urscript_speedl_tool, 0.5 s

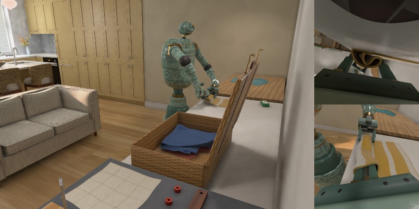R 440 559 1991, 44 46 77, 89 -33 -30, 12. L 528 602 2160, -39 44 -81, 90 1 -43, 68. Base. Camera 1405, 0 30 95, 100 1 0

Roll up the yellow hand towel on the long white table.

speedl(in_tool([0.000, 0.000, 0.000, 0.00, 0.00, 0.00]), a=5) # right
rq_move(226) # right
speedl(in_tool([0.000, 0.014, -0.001, 0.00, 0.00, 0.00]), a=5) # left
rq_move(115) # left
set_base([0.000, 0.000, 0.000])
